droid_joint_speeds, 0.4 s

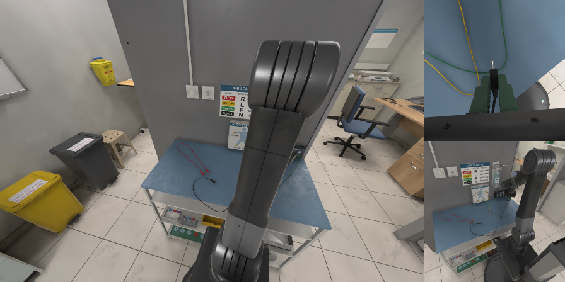R joints 6 21 103 -7 45 31, 472 -132 227, 18 -11 -98, -54 -84 0, 11. Torso joints 501. Base. Camera -87 26 737, 76 24 -60, 31 -95 0

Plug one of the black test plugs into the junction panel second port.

[0.28, 0.45, -0.31, 0.20, -0.47, -0.97, 1.00, 0.000, 0.000, 0.000, 0.000]
